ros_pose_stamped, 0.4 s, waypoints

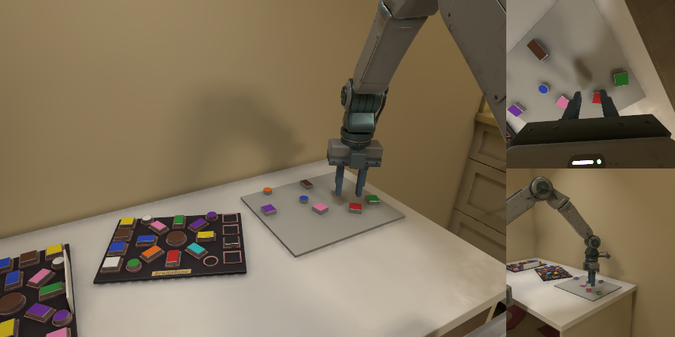R 576 -203 50, 0 1 -100, -51 -86 -1, 35. Base. Camera 31 319 469, 80 -40 -45, -45 -89 -1
pose: {position: {x: 0.5756, y: -0.2030, z: 0.0501}, orientation: {x: -0.965, y: 0.263, z: 0.001, w: 0.007}}
gripper: {position: 0.0351}
base: {forward: 0.0000, left: 0.0000, turn_left: 0.000}

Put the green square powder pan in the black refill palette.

pose: {position: {x: 0.5611, y: -0.2679, z: 0.0384}, orientation: {x: -0.980, y: 0.201, z: 0.002, w: 0.008}}
